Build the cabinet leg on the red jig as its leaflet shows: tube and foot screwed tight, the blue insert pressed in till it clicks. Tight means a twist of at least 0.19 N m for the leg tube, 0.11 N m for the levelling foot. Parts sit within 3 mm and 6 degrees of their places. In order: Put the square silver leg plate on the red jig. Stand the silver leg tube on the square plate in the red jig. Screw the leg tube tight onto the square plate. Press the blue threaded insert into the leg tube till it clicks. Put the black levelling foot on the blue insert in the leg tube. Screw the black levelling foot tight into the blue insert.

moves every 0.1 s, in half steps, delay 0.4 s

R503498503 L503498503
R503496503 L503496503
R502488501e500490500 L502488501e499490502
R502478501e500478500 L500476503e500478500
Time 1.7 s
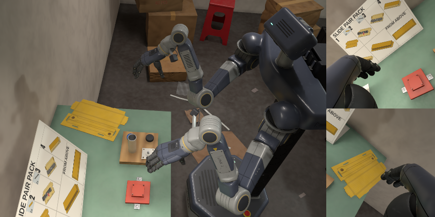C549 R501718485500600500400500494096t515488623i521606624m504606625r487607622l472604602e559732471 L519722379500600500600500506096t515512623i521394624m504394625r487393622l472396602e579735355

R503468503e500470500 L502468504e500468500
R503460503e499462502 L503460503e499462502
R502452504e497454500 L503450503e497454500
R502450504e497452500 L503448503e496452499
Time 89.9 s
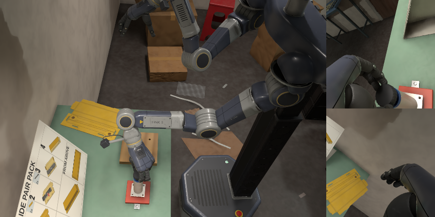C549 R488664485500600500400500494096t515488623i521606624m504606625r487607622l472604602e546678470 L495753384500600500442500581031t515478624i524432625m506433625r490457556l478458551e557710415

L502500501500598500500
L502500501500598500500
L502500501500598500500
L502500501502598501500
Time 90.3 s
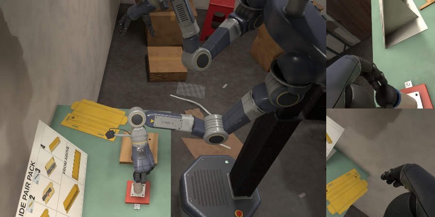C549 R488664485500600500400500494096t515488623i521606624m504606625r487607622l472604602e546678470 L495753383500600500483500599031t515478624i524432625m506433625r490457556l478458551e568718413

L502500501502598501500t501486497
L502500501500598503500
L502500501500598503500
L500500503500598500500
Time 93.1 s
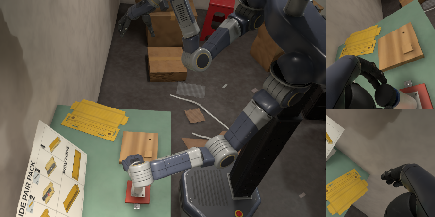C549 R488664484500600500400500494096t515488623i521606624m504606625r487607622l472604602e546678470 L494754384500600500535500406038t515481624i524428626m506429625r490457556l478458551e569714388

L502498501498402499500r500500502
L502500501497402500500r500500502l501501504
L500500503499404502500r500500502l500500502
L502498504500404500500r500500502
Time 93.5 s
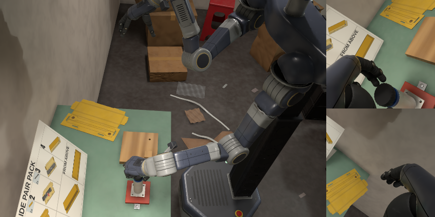C549 R488664484500600500400500494096t515488623i521606624m504606625r487607622l472604602e546678470 L495754384501600501589500455045t515483624i524423626m507423625r490459562l478460555e584724398

L502498501498402499500
L502500501498402499500
L500500503498402499500
L500500503498402499500
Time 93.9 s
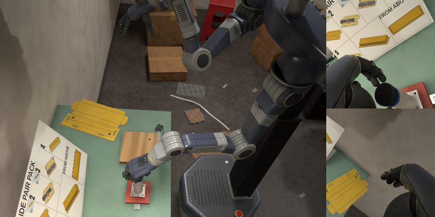C549 R488664484500600500400500494096t515488623i521606624m504606625r487607622l472604602e546678470 L495754383500600501596500528045t515483624i524423626m507423625r490459564l479461559e592728406

L502498501498402499500
L503498503500402497500
L503498503501402498500
L503496503500406500500
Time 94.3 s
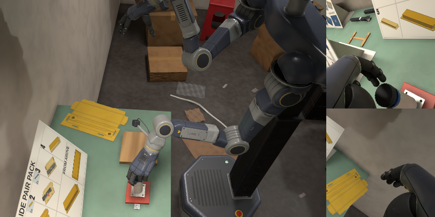C549 R488664484500600500400500494096t515488623i521606624m504606625r487607622l472604602e546678470 L495754383500600501551500586045t515483624i524423626m507423625r490459565l478461559e585726409

L503496503500424497500
L503496503500446497500
L504498501500472500500
L504498501
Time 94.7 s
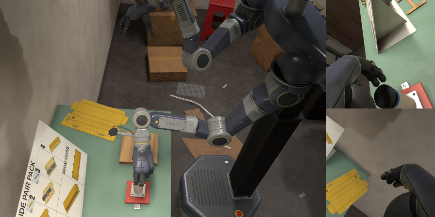C549 R488664485500600500400500494096t515488623i521606624m504606625r487607622l472604602e546678470 L495754383499600500488500599045t515483624i524423626m507423625r490459565l478461559e567717413

L504498501500498500500
hold
hold
Lt500496500i500505500m500504500
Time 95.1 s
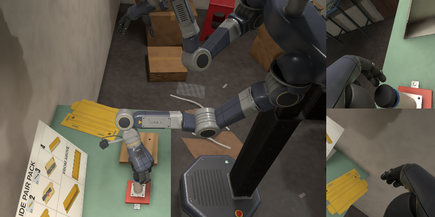C549 R488664485500600500400500494096t515488623i521606624m504606625r487607622l472604602e546678470 L495754383500600500440500580045t515483624i524423626m507423625r490459565l478461559e557709415

L502498501500502500500t500495500i500506500m500505500
Li500506500m500505500
L503500500500502500500t500496500i500505500m500505500
L503500500500504500500t500498500i500502500m500501500
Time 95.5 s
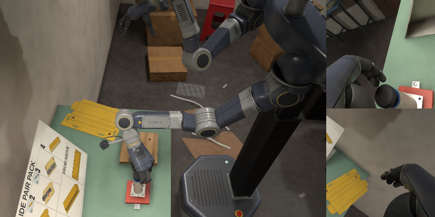C549 R488664485500600500400500494096t515488623i521606624m504606625r487607622l472604602e546678470 L495754384500600500439500579045t515483624i524423626m507423625r490459565l478461559e556709415

L503498500500510500500t501487497i499506498m500505498r500500499l501499499
L503498500500530500500t502475493i498511496m499509496r500500497l501500497
L503500500502556501500t502472492i498513496m499511496l501499497
L504500501502580501500i498515496m499512496r500500497
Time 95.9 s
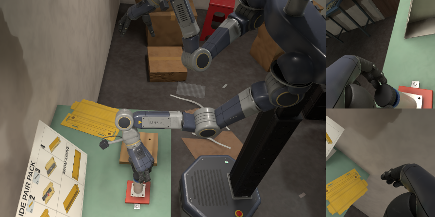C549 R488664485500600500400500494096t515488623i521606624m504606625r487607622l472604602e546678470 L495754384500600500440500580036t515479624i524430626m506429625r490459565l478461559e556709415

L504498501500596500500r500500497l501500498
L503500500499604502500t501475493m500511497l500500498
L500500500499606502500t501477493i499513497m500509497r500500497l500500498
L502500501500606500500t500479494i499511497m501508497l500500498
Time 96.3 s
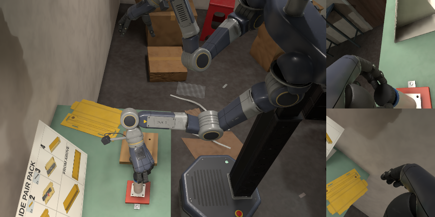C549 R488664485500600500400500494096t515488623i521606624m504606625r487607622l472604602e546678470 L495754383500600501461500592031t516476624i523431625m506431624r490459563l479461557e562714414

L502500501500606500500t500481495i499510498m500507498r500499497l500499498
L502500501500604503500t499483496i499509498m500506498l500499498
L501500498500600503500t499485496i499508498l500499498e531506466
L501498498502600501500t499486496m500505498r499499498e513500448
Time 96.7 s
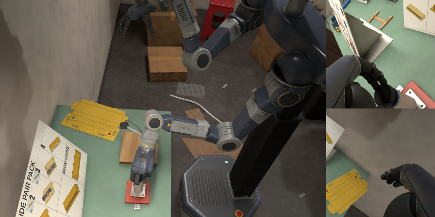C549 R488664485500600500400500494096t515488623i521606624m504606625r487607622l472604602e546678470 L495754383500600500537500593030t516477624i523431625m506431624r490459560l479460554e581725410

L503500500502600501500t500487497l500499499
L503500500502602501500t500486497
L502500501500604500500t500483496i499509498m500507498r500499499
L500500500500606500500t500482496i499510498
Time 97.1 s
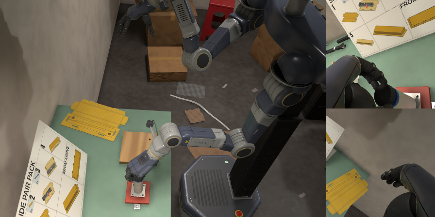C549 R488664485500600500400500494096t515488623i521606624m504606625r487607622l472604602e546678470 L495754384500600500592500539031t515477624i523431625m506431625r490459557l479459552e592728405

L501498498503606500500e433454430
L503498500503606500500
L503500500501604498500
L503498500501588498500t500484496i499509498
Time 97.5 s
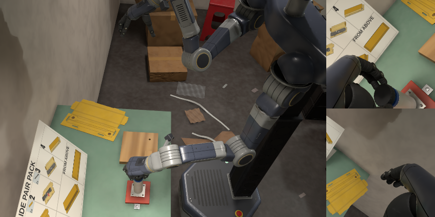C549 R488664484500600500400500494096t515488623i521606624m504606625r487607622l472604602e546678470 L495754384500600499593500462031t515477624i523431625m506431624r490458556l478458551e587725395

L503498500501566498500
L502498501500538500500t500485496i499508498m500506498
Lt500486497
hold
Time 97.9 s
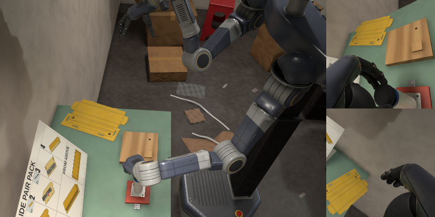C549 R488664484500600500400500494096t515488623i521606624m504606625r487607622l472604602e546678470 L495754384499600500536500407031t515477624i524431625m506431624r490457556l478458551e572714382

hold
hold
hold
hold
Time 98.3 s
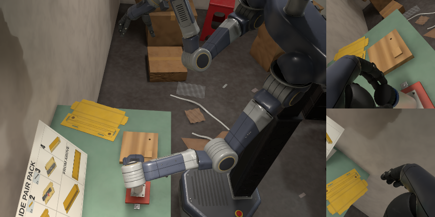C549 R488664484500600500400500494096t515488623i521606624m504606625r487607622l472604602e547678470 L495754384499600500505500400031t515477624i524431625m506431624r490457556l478458551e565707379

L503498503
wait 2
Lt500487497i499507498m500505499
L502498504500496500500t500495499i500503499m500502499
L500498503500480500500t500501500i500499500m500499500
L502498501500462500500t500502500i500498500m500498500
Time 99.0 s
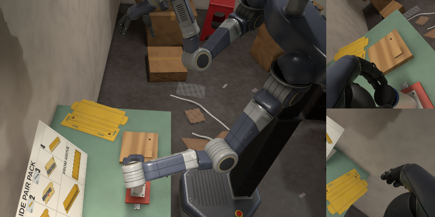C549 R488664484500600500400500494096t515488623i521606624m504606625r487607622l472604602e546678470 L495754384500600500506500400031t515477624i524431625m506431624r490457556l478458551e565707379

L502498501500436500500t500503500i500497500m500497500
L503500503500414500500t500504500i500496500m500496500
L503500503500404500500t501504500i500494500m500496500r500501504l500501503
L503498503500402500500m500496500
L500498503498402499500r500502507l501502506
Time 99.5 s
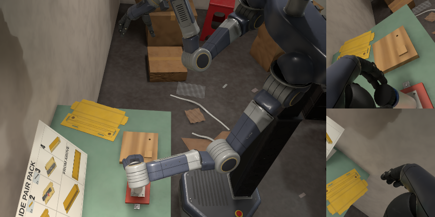C549 R488664484500600500400500494096t515488623i521606624m504606625r487607622l472604602e546678470 L495754384500600500521500402034t514479624i524430625m506429625r490457556l478458551e568711380

L500498503498404499500
L502498501500404500500r500500504l500500503
L503498503500404500500r500500502l500500502
L502498504498404499500r500500502l500500502
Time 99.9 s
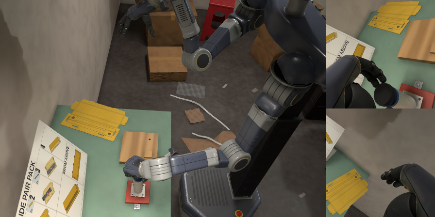C549 R488664484500600500400500494096t515488623i521606624m504606625r487607622l472604602e546678470 L495754384500600501573500432043t515482624i524425625m506425625r490458558l478459552e583722390

L500500503498402499500
L500500503497402500500r500500502
L500500503498404499500
L500498503498404499500m500500501
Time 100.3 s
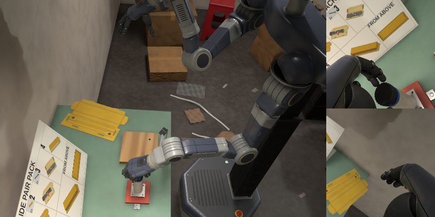C549 R488664484500600500400500494096t515488623i521606624m504606625r487607622l472604602e546678470 L495754383500600501600500509045t515483624i524423625m506423625r490459564l478460558e592727401

L500498503498402499500
L503500503500402497500e414466505
L503498503500402497500
L502496501500402497500
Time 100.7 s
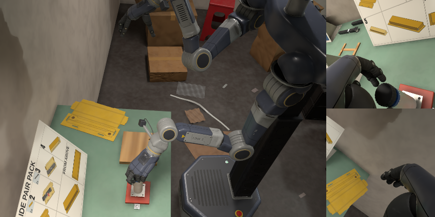C549 R488664484500600500400500494096t515488623i521606624m504606625r487607622l472604602e546678470 L495754384500600501567499574045t515483624i524423625m506423625r490459566l478460559e589727404

L502498504500406497500
L503498505500424497500
L505496504500446500500
L504496501500470500500
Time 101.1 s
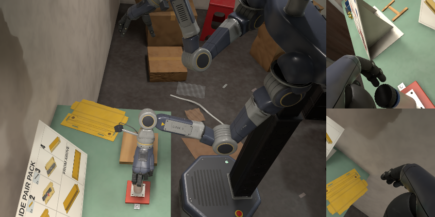C549 R488664484500600500400500494096t515488623i521606624m504606625r487607622l472604602e546678470 L495754383499600501498499600046t515483624i524423625m506423626r490459566l478460559e572720406

hold
hold
hold
hold
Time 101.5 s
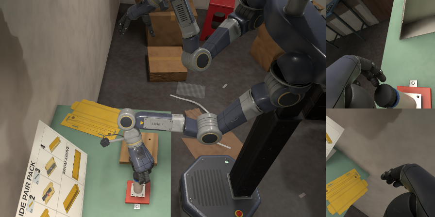C549 R488664485500600500400500494096t515488623i521606624m504606625r487607622l472604602e547678470 L495754384500600500443500582046t515483624i524423625m506423626r490459566l478460559e558710409

hold
Lt500495500i500505500m500506500
hold
L502498501500502500500i500505500m500506500
Lt499500500i500505500m500504500
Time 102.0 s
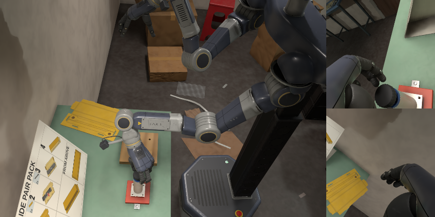C549 R488664485500600500400500494096t515488623i521606624m504606625r487607622l472604602e547678470 L495754384500600500439500580046t515483624i524423625m506423626r490459566l478460559e557709410

L503498500500504500500t500498500i500501500m500502499
L503498500500510500500t501486497i499506499m500506497r500500498l501500499
L503500500500530500500t502472492i498511497m500512495r500500497l500500497
L503498500499556502500t503467489i498515496m500515494l501500497
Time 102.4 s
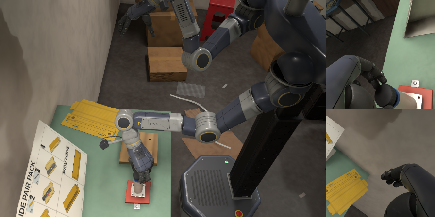C549 R488664485500600500400500494096t515488623i521606624m504606625r487607622l472604602e546678470 L495754384500600500440500580036t515480624i524428625m506429626r490459566l478460559e557709410

L503498500499580502500t502472491i498514496m500514495r500500497
L502500501500596500500i498515496m499516495r500500497l501499498
L502500501500604500500t501475492i498514496m499514495l500500498
L502500501500606500500t501478494i499512497m500513496r500500497l500500498
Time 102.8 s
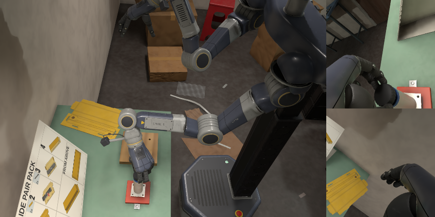C549 R488664485500600500400500494096t515488623i521606624m504606625r487607622l472604602e546678470 L495754384500600500455500589031t516476624i524430625m506431625r490459564l479460557e559711409

L502500501500606500500t501481495i499509498m501510497l500500498
L502500501500606500500t500483496i499508498m500508497r500499497l500499498
L502500501500604500500t500486497i499506499m500507498l500499498
L502500501502600501500t499488497m500506498r500499498l500499498e534506476
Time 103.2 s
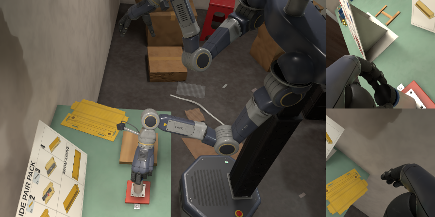C549 R488664485500600500400500494096t515488623i521606624m504606625r487607622l472604602e546678470 L495754384500600500527500596030t516476624i523431625m505432625r490459561l479460555e576722405

L502500501502600501500r500499498e516498456
L502500501502600501500m500507498l500499499
L502500501500602500500t500486497r499499499
L503500503500606500500t500485497m500508498r499499499
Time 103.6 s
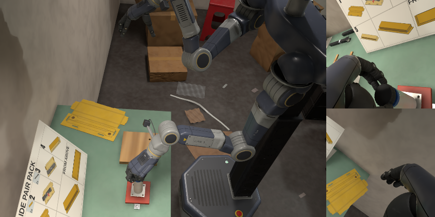C549 R488664484500600500400500494096t515488623i521606624m504606625r487607622l472604602e546678470 L495754384501600500588499547031t516477624i524430625m506432625r490459558l479459552e591727403

L503500503501606498500t500484496i499507498
L503500503501606498500
L503500503501606498500m500508497
L503500503502606501500
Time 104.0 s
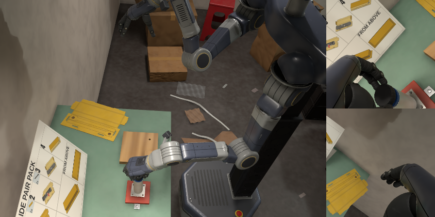C549 R488664484500600500400500494096t515488623i521606624m504606625r487607622l472604602e546678470 L495754384500600499596500472031t515477624i524431625m506432625r490458556l478458551e591726394

L504498501502588501500
L503498503500564500500t501482496m500508497
L503498503500536500500i499508498m500509497
L503498503500512500500
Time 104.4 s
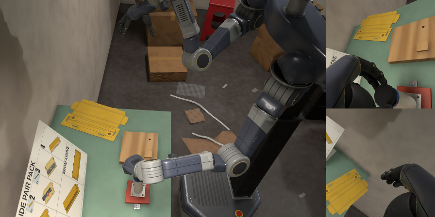C549 R488664484500600500400500494096t515488623i521606624m504606625r487607622l472604602e546678470 L495754384500600500545500411031t515478624i524431625m506432625r490457556l478458551e578717381

L503498503500502500500
hold
hold
Lt501488498i500505499m500506498
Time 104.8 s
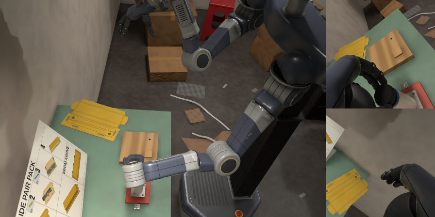C549 R488664484500600500400500494096t515488623i521606624m504606625r487607622l472604602e546678470 L495754384500600500506500400031t515477624i524431625m506432625r490457556l478458551e566707376

L502498501500496500500t500497500i500501500m500501500
L502498501500480500500t500501500i500499500m500499500
L503498503500460500500t500502500i500497500m500498500
L504500501500434500500t500503500i500496500m500497500e555544513
L502500501498414499500t501505500i500495500m500494500r500500501l500500501
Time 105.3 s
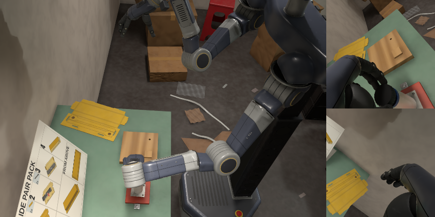C549 R488664484500600500400500494096t515488623i521606624m504606625r487607622l472604602e546678470 L495754384500600500506500400032t515478624i524431625m506432625r490457556l478458551e566706376

L502498501500406500500t501504500i500496500m500493500r500500503l501502503
L502498501499402502500t500502500i500497500m500495500r500501504l501503504
L502498501500402500500m500498500r500502507l500501503
L502498504500404500500l500501502
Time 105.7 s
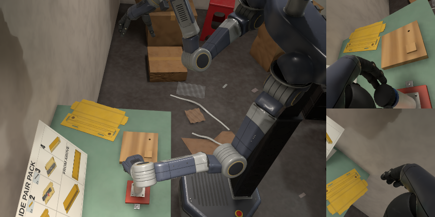C549 R488664484500600500400500494096t515488623i521606624m504606625r487607622l472604602e546678470 L495754384500600500543500410038t514480624i524427625m506428625r490457556l478458551e573713378

L503498503498404499500r500500503l500500502
L502498501498402499500r500500502
L500500503499402502500r500500502l500500502
L502500504497404500500
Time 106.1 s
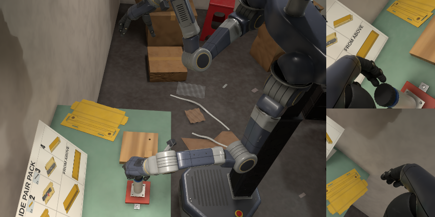C549 R488664484500600500400500494096t515488623i521606624m504606625r487607622l472604602e546678470 L495754384500600501593500463045t515484624i524424625m506423625r490459562l478460555e588723389

L502500501498404499500l501500502
L500498500498402499500
L502500501498402499500
L502498501498402499500l500500501
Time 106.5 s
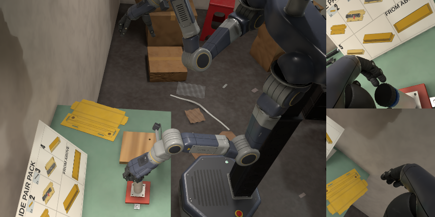C549 R488664484500600500400500494096t515488623i521606624m504606625r487607622l472604602e546678470 L495754384500600501593500537045t515483624i524424625m506423625r490459565l478461557e594727399

L503498503500402497500e412466504
L502498504500402497500
L502498504500402497500
L502496504500406497500
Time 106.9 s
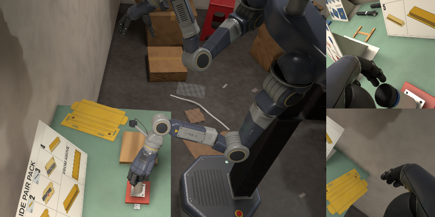C549 R488664484500600500400500494096t515488623i521606624m504606625r487607622l472604602e546678470 L495754383499600501543500590045t515483624i524424625m506423625r490459566l479461559e585725401

L503496503498424499500
L503496503500446500500
L503498503500472500500
L504498501500492500500
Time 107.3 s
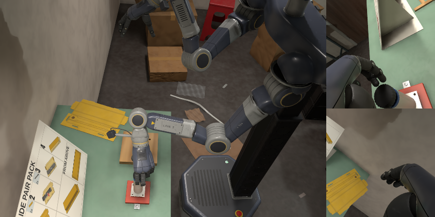C549 R488664484500600500400500494096t515488623i521606624m504606625r487607622l472604602e546678470 L495755383500600500470499595045t515483624i524424625m506423625r490459566l478461559e567717403

L504498501
hold
Lt500496500i500504500m500504500
Lt500495500m500505500
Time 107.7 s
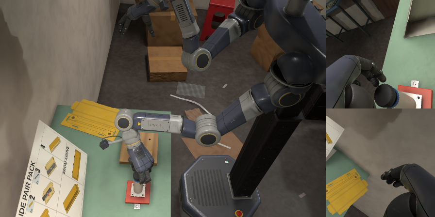C549 R488664484500600500400500494096t515488623i521606624m504606625r487607622l472604602e546678470 L495754384500600500440500580045t515483624i524424625m506423625r490459566l478461559e557709406

Li500504500m500505500
L503498500500502500500t500496500i500504500m500505500
Lt500499500i500504500m500504500
L503498500500504500500t501496499i499501500m500501499
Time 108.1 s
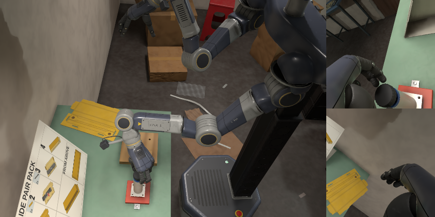C549 R488664484500600500400500494096t515488623i521606624m504606625r487607622l472604602e546678470 L495754384500600500440500580042t515482624i524426625m506425625r490459566l478461559e557709406

L502498501500510500500t502483496i499506499m500506498r500500498l501500498
L502498501500530500500t503470491i498511497m500511495r500500497
L503498500500554500500t503470490i498514496m500513495l501500497
L503498500500580500500t502471491i498516496m500515495r500500497
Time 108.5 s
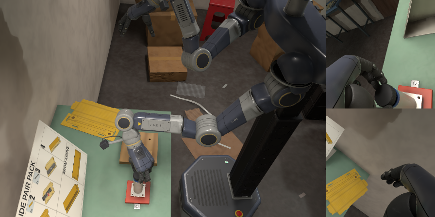C549 R488664485500600500400500494096t515488623i521606624m504606625r487607622l472604602e546678470 L495754384500600500441500580034t515479625i524430625m506430625r490459566l478461559e557709406

L503500500500598500500t501474492m500514495r500500497l501500498
L502500501500604500500t501476493i499514497m500513496l500500498
L502500501500606500500t501478494i499511497m500510497r500500497l500500498
L502500501502606501500t501482496i499509498m500508498l500500498
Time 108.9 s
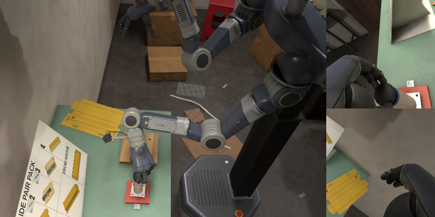C549 R488664485500600500400500494096t515488623i521606624m504606625r487607622l472604602e546678470 L495754384500600500468500595030t516475624i523430625m506431624r490459563l479461557e562714405

L502500501502604501500t500485496i499507498m500507498r500499497l500499498e571522487
L502500501499602502500t500487497i499506499m500505498r500499497l500499498
L500500503499602502500t500489498i499505499m500504499e537504479
L500500503502602501500t500490498m500505499r500499498l500499499e519494459
